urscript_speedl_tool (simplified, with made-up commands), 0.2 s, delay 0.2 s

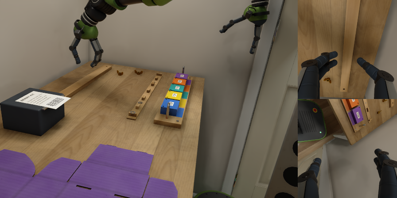R 381 166 1090, -33 91 24, -74 -41 54, 126, tips 0 -75 146, 12 74 147, -12 74 147. L -214 282 983, 0 100 0, -97 0 24, 47, tips 0 32 146, 12 -32 147, -12 -32 147. Base. Camera 373, 4 39 92, 100 -9 0

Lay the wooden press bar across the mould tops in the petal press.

right: speedl(in_tool([0.000, 0.000, 0.000, 0.00, 0.00, 0.00]), a=5)
right: rq_move(0)
right: set_thumb([0.000, 0.000, 0.000])
right: set_index([0.000, 0.000, 0.000])
right: set_middle([0.000, 0.000, 0.000])
left: speedl(in_tool([0.000, 0.000, 0.000, 0.00, 0.00, 0.00]), a=5)
left: rq_move(161)
left: set_thumb([0.000, 0.000, 0.000])
left: set_index([0.000, 0.000, 0.000])
left: set_middle([0.000, 0.000, 0.000])
set_base([0.000, 0.000, 0.00])
